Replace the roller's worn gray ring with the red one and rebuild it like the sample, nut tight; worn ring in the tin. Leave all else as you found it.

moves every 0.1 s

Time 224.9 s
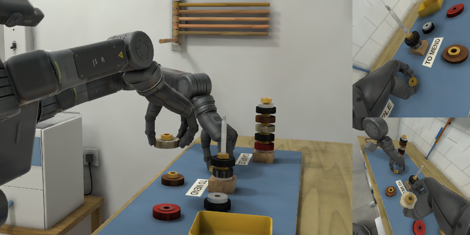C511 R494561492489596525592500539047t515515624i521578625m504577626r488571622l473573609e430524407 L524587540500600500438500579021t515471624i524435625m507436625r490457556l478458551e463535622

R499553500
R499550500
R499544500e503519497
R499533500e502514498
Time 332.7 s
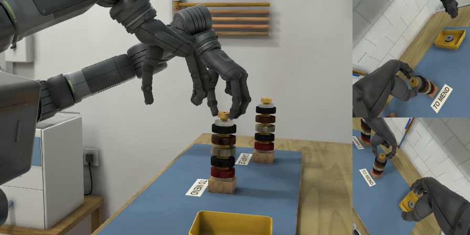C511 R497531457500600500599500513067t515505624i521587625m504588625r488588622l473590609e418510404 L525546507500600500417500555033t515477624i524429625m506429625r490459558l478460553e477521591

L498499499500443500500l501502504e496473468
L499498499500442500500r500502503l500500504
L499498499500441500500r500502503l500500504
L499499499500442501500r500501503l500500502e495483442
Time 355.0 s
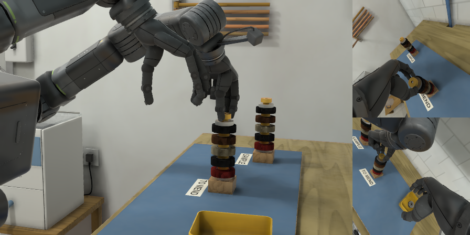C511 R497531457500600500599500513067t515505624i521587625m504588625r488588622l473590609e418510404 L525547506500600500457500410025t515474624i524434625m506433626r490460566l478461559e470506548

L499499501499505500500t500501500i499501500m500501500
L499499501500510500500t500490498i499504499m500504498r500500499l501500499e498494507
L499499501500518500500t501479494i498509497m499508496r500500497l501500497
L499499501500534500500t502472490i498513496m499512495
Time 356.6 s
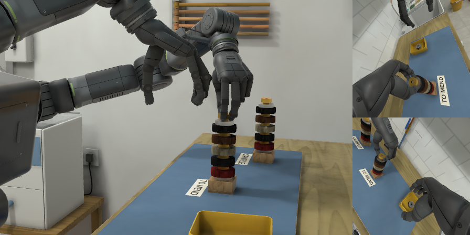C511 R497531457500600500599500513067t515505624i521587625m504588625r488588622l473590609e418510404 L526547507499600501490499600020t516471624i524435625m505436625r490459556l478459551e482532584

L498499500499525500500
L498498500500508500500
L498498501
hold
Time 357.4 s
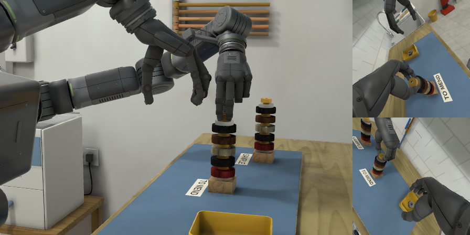C511 R497531457500600500599500513067t515505624i521587625m504588625r488588622l473590609e418510404 L525547507500600500506500600023t514473624i525435626m505435626r490457556l478458551e483533581

L499499501500477500500t501501500i499498500m500498500
L499499500501463500500t501502500i500498500m500498500
L498498500500452500500t501505500i500495500m500495500r500502502l500501502
L498498500500448500500t500504500i500495500r500501504l500501503
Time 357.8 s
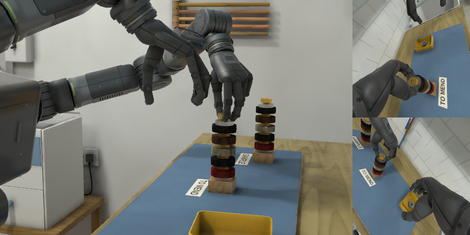C511 R497531457500600500599500514067t515505624i521587625m504588625r488588622l473590609e418510404 L525547507500600501455499589029t515475624i524431625m505431626r490457556l478459551e480530590

L498499499500447500500i500497500m501497500r500503504l501502506
L499499498500445500500r500501506l500500504e495476489
L499499498499444500500r500500504l500500502
L499498499500443500500r500500504l500500502
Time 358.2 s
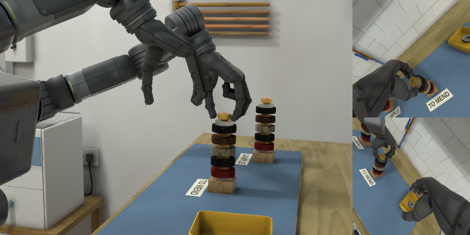C511 R497531457500600500599500513067t515505624i521587625m504588625r488588622l473590609e418510404 L525547507499600500404499529034t515478624i524428626m506429626r490460563l478460556e478521586

L499498500500441500500e499479455
L499499499500441500500r500500502e495477449
L498500499501441500500l501500501e486469442
L498499500501441501500r500500501e481472437
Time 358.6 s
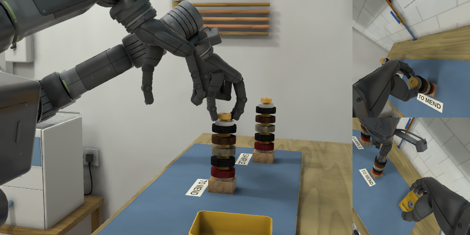C511 R497531457500600500599500513067t515505624i521587625m504588625r488588622l473590609e418510404 L525548506500600500417500444035t515478624i524428626m506428626r490460565l478460558e475510566

L499497501500442500500l500500501e482486435
L499497500500462499500l500501501e489497453
L499498500500485500500
hold
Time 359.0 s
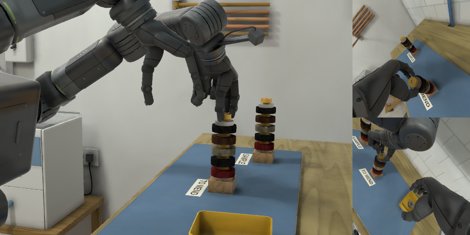C511 R497531456500600500599500513067t515505624i521587625m504588625r488588622l473590609e418510404 L525547506500600500461500408035t515478624i524428626m506428626r490460566l478461559e470506547

hold
hold
hold
hold
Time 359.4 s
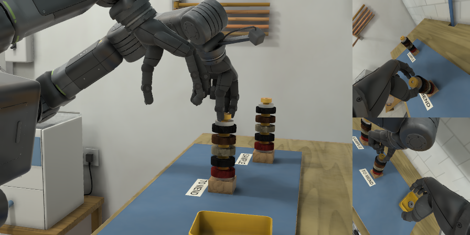C511 R497531457500600500599500514067t515505624i521587625m504588625r488588622l473590609e418510404 L525547506499600500460499408035t515478624i524428626m506428626r490460566l478461559e470506547

L499500501
hold
hold
L499499502500501499500t500498500i500502500m500503500
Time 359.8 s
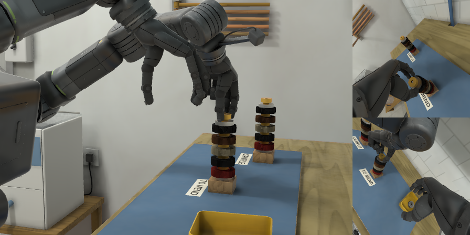C511 R497531457500600500599500513067t515505624i521587625m504588625r488588622l473590609e418510404 L525547506499600500460500408035t515478624i524428626m506428626r490460566l478461559e470506547

L499499502500502499500t500495500i500506500m500506500
L499499502500502500500
L500499501500502500500t500496500i500506500m500506500
L500499501500503500500t500496500i500505500
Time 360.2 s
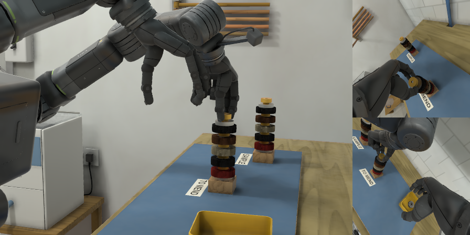C511 R497531457500600500599500513067t515505624i521587625m504588625r488588622l473590609e418510404 L525547506500600500458500409025t515474624i524434626m506434626r490460566l478461559e470506548

L499499501500507500500t501491498i499505499m500505498r500500499
L499499501500521500500t502480494i498508497m500509496r500500497l501499498
L499499502500536500500t502471489i498512495m499513493e499489537
L499499502499548500500t502473490i498513495m499512494r500500497l501499497
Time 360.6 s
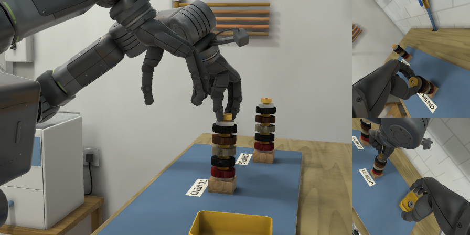C511 R497531457500600500599500513067t515505624i521587625m504588625r488588622l473590609e418510404 L526547506500600500432500427021t516472624i524435625m506436625r490460564l479460558e470503558

L498498502499551500500t501473490i498516495m500514494r500500497
L498498502500534500500t500476492i498515496m500512496l500500498e501501534
L499498501t501474490i498516495m500513495r500500497l500500498
Lt500476492i498514496m499511496l500500498
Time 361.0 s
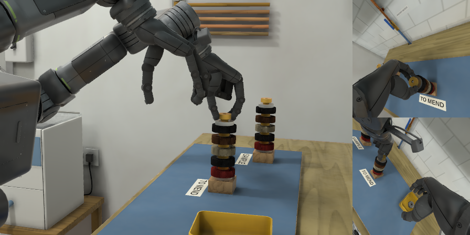C511 R497531457500600500599500513067t515505624i521587625m504588625r488588622l473590609e418510404 L525547507500600500405500468020t516471624i525435625m506437625r490460560l479460555e470503572

Lt500482495i498510497m500508497r500499497l500499498
Lt500484495i498509497m500507497r500499497l500499498
Lt500485495l500499498
Lt500485496i498508498r500499498l500499498
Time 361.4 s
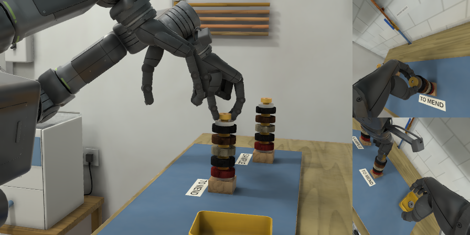C511 R497531457500600500599500514067t515505624i521587625m504588625r488588622l473590609e418510404 L525547507500600500405500468021t515472624i524435625m506437625r490459557l478459552e470503572

L499498501t500484495
Lt500481494i498510497m500508496r499498499
Lt500480494i499511497
hold
L498497501
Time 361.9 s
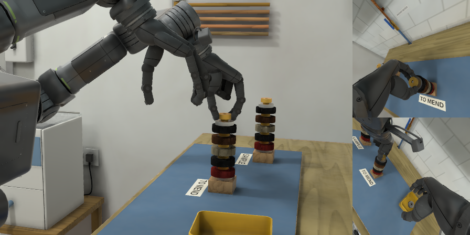C511 R497531457500600500599500514067t515505624i521587625m504588625r488588622l473590609e418510404 L525547507500600500405500468021t515472624i524436626m506437625r490457556l478458551e470503572

L498497501499507500500t501474491i498513495m499511495
L499498501499519500500t502473490i497514495m499512495
L499498501500533500500
L498498501500547500500e503516538
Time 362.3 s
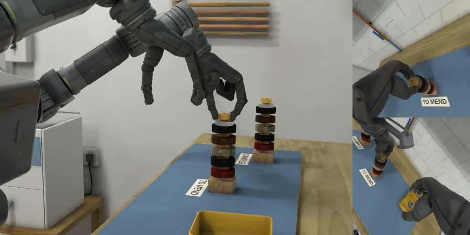C511 R497531457500600500599500513067t515505624i521587625m504588625r488588622l473590609e418510404 L525547507499600501400499504020t515471624i524435625m506437625r490457556l478458551e471505580

L499497502499543499500t502472490i498516495m500513495
L499497502499521499500t502468487i498518494m500515494
Lt502470488i498517494m500514494
L498497499500501500500t502473490i497515495m499512494
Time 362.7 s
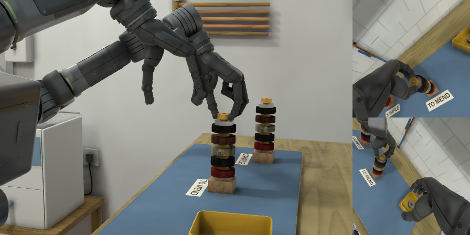C511 R497531457500600500599500513067t515505624i521587625m504588625r488588622l473590609e418510404 L525547507500600500406500533019t515471624i525436625m506437625r490457556l478458551e472510588

Lt502474490
Lm499512495
L499498500500506500500t503469488i497518494m500514494
L499498500500518500500t504465485i497520493m500516493
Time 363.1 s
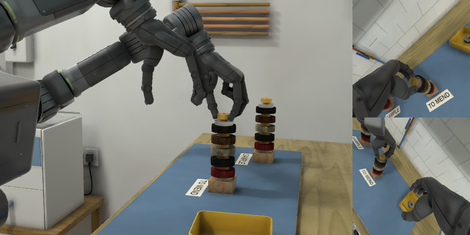C511 R497531457500600500599500514067t515505624i521587625m504588625r488588622l473590609e418510404 L525547507500600500409500540019t515471624i524435626m506437625r490457556l478458551e472510589

L499498501500531501500t503467486i497519493
L499498501500542501500t502474491i498516495m500512495
L499498501500542500500t502475491
L499498501499526499500t502477491i499514495m500510495e509519499
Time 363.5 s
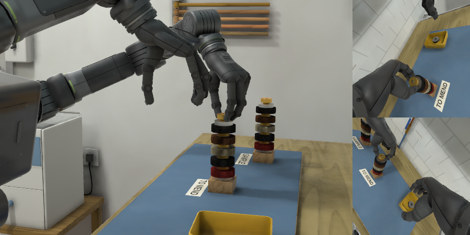C511 R497531457500600500599500513067t515505624i521587625m504588625r488588622l473590609e418510404 L525547507500600500444500583020t515471624i524435626m506437625r490457556l478458551e476520593

Lt501478493m500509496
Lt501478492m500510496
Lt502472489i497516494m500512494
Lt503467486i497519493m499515493
Lt503464483i496521492m499517492
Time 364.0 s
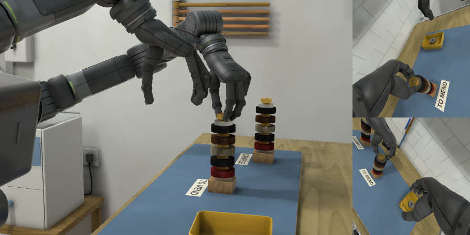C511 R497531457500600500599500514067t515505624i521587625m504588625r488588622l473590609e418511404 L525547507500600500446500584019t515471624i525436625m505438625r490457556l478458551e476522593

L498497500
Lt503465484i496520492m500516492
L498497500t503472489i498517494m500512494
Lt502476491i498515495m500511495
Lt502477492m500510496
L498497500500501500500i498514496
L498497500500509500500t501478493m500509496
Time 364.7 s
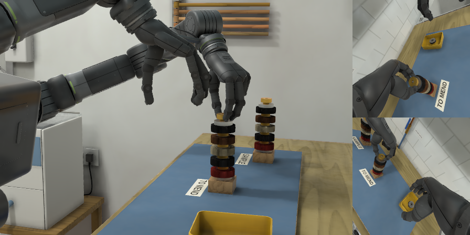C511 R497531457500600500599500514067t515505624i521587625m504588625r488588622l473590609e418511404 L525547507500600500448500585020t515471624i524435626m505437625r490457556l478458551e476522593

L499497500500521500500
L499497500501535500500t501477492m500510496e513523480
L499497500501548500500e517528464
L499498500499540500500t501476492i498515495
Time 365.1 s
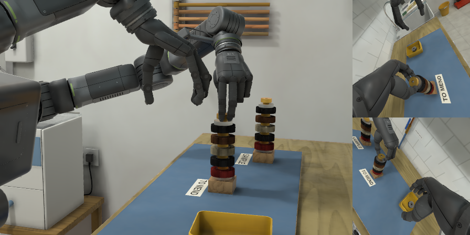C511 R497531457500600499599500513067t515505624i521587625m504588625r488588622l473590609e418510404 L525547507499600500500500600020t515471624i524435626m505438625r490457556l478458551e482530585

L498498500499519500500t501475491m500510495
Lt501472489i497517494m500512495
Lt502469487i497519493m500514494
Lt502467485i497520492m500515493
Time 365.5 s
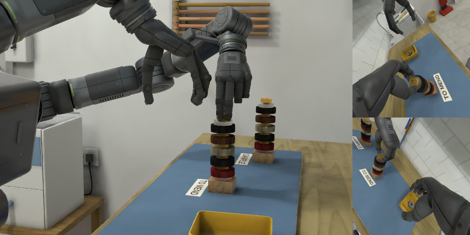C511 R497531457500600500599500514067t515505624i521587625m504588625r488588622l473590609e418510404 L525547507500600500509500600019t515471624i523435626m506438625r490457556l478458551e483532581

L498497500500499500500t501476491i498515495m500510495
L498497500500496500500t500493498i499504499m500503499
L498497501500489500500t500501500i500499500m500499500
L499497501501471499500t500501500i500498500m500498500
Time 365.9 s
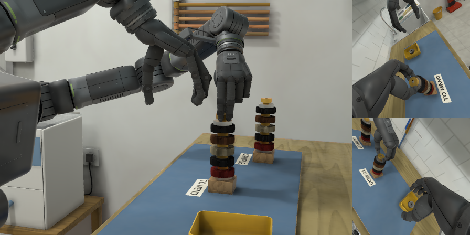C511 R497531457500600500599500513067t515505624i521587625m504588625r488588622l473590609e418510404 L525547507499600500496500600023t515473624i523434626m506436626r490457556l478458551e482532583

L499498500501456500500t500501500i500498500m500498500e491489525
L498499500500448500500t501502500i500498500m500498500
L498499500500447500500t501505500i500495500m500493500r500501502l500501501
L499499499500447500500t501505500r500502504l501502503
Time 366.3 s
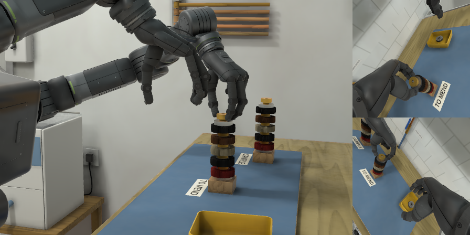C511 R497531457500600500599500513067t515505624i521587625m504588625r488588622l473590609e418510404 L525547507500600501427499569031t515477624i524429626m506431626r490458557l478459552e478525592

L499499498499447500500t500503500i500498499r500501503l501502506e495476486
L499499499499445500500r500501506l500500504
L499499499500444500500l500501502
L499499499501454500500r500500503l500500502e498481463
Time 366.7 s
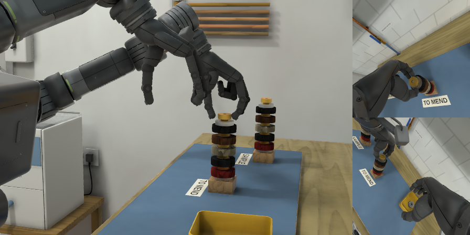C511 R497531457500600500599500513067t515505624i521587625m504588625r488588622l473590609e418510404 L525547507500600500400500495035t515478624i524428625m506428626r490459563l478460556e477515582

L499498500501477499500r500500502
L498498501r500500502
Ll501500501
Lr500500502l501500501
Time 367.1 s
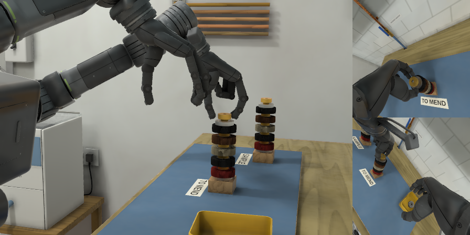C511 R497531457500600500599500514067t515505624i521587625m504588625r488588622l473590609e418510404 L525547507501600500401501483035t515478624i524428625m506428626r490459565l478460558e476512577

hold
Ll500501501
L500500500
L500500500
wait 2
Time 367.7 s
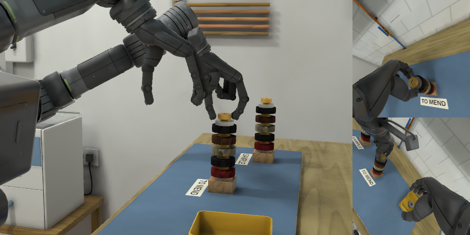C511 R497531457500600500599500513067t515505624i521587625m504588625r488588622l473590609e418510404 L525547506500600500401500483035t515478624i524428625m506428626r490459566l478461559e476513577

L498499501499501500500t500495500i500504500m501506499
L498499501499502500500i500509500
L499499501500502500500i500504500m500506500
L500498501500502500500t500496500i500504500m500505500
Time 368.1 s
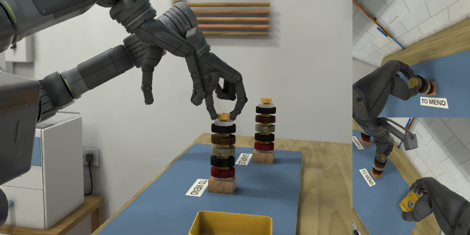C511 R497531457500600500599500514067t515505624i521587625m504588625r488588622l473590609e418510404 L525547507500600500401500486025t515475624i524434625m506434625r490459566l478461559e476513578

L499498500500503500500t500496499i500501500m500501500r500500499
L499499501500507500500t501485496i499507498m500506497r500500497l501499498
L499499501500521500500t502475492i498512496m499510495
L499499501500536500500t502474491i498513496m499512495r500500497l501499497
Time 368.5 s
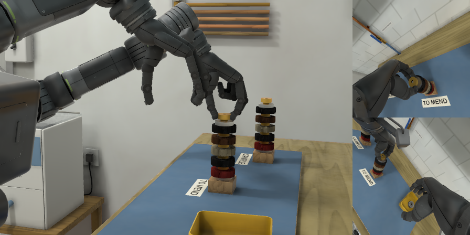C511 R497531457500600500599500513067t515505624i521587625m504588625r488588622l473590609e418510404 L525547506500600500400500509021t517471624i523435625m506436624r490459564l479460557e476515581

L499499502500547500500t502474491i498515496m499513495r500500497
L498498501500551500500t500475490i498516495r500500497l500500498e502520524
L499498501499535500500t498475491m500510496r500500497l500500498
Lt496475491r500500497l500500498
